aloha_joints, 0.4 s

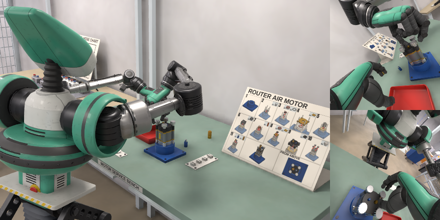R joints 107 32 -94 73 132 -105 -106, 478 -129 156, -1 -1 -100, -88 47 0, 29, tips 15 24 124, 24 69 125, 6 69 125, -10 41 66, -21 39 59. L joints 85 17 -70 56 116 -59 -58, 622 -52 120, 5 -34 -94, -12 93 -34, 68, tips 15 -5 125, 24 -88 125, 6 -88 125, -10 -40 66, -22 -39 60. Torso joints 230. Base. Camera -747 -883 722, 81 48 -34, 51 -86 1
[1.486, 0.300, -1.215, 0.979, 2.019, -1.038, -1.012, 0.71, 0.015, -0.005, 0.125, 0.024, -0.088, 0.125, 0.006, -0.088, 0.125, -0.010, -0.040, 0.066, -0.022, -0.039, 0.060, 1.863, 0.566, -1.647, 1.275, 2.309, -1.837, -1.849, 0.31, 0.015, 0.024, 0.124, 0.024, 0.069, 0.125, 0.006, 0.069, 0.125, -0.010, 0.041, 0.066, -0.021, 0.039, 0.059, 0.230, 0.000, 0.000, 0.000]

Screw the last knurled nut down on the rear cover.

[1.486, 0.300, -1.215, 0.979, 2.019, -1.038, -1.011, 0.71, 0.015, -0.004, 0.125, 0.024, -0.088, 0.125, 0.006, -0.088, 0.125, -0.010, -0.040, 0.066, -0.021, -0.039, 0.060, 1.858, 0.565, -1.647, 1.273, 2.306, -1.835, -1.852, 0.18, 0.015, 0.029, 0.124, 0.024, 0.064, 0.125, 0.007, 0.064, 0.125, -0.010, 0.041, 0.066, -0.021, 0.039, 0.059, 0.230, 0.000, 0.000, 0.000]
